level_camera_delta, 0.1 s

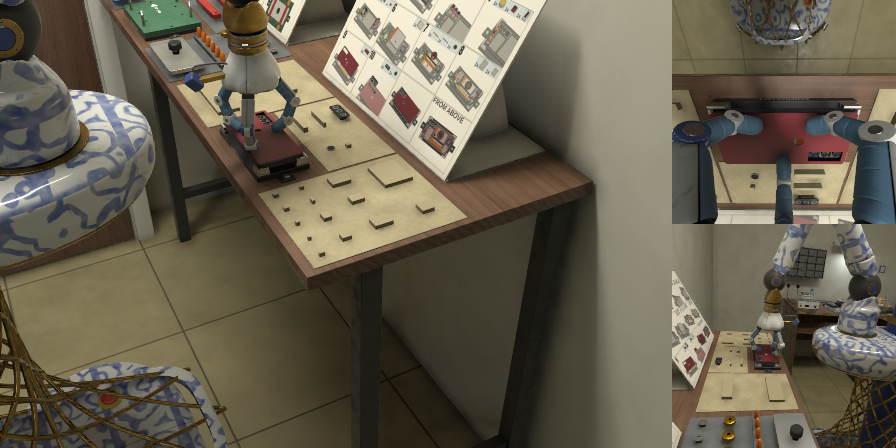R -135 606 1050, 0 100 -1, 6 1 100, 51, tips 0 -34 135, 29 17 134, -29 17 134. Base. Camera 1436, -1 60 80, 100 2 0

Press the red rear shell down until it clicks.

R500508500500500500501t500500499i501500500m499501501 B500500500
